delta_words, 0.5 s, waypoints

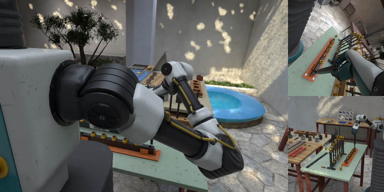R 53 342 660, 5 99 16, -97 0 26, 15, tips 15 32 124, 21 61 126, 4 62 125, -12 55 122, -28 57 109. Base. Camera 585, 1 38 93, 100 -4 0

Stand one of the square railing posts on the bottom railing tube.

R left 2 down 4 ccw 1 close 14t502522493i499485495m500493497r500501500l500500500 B500500500
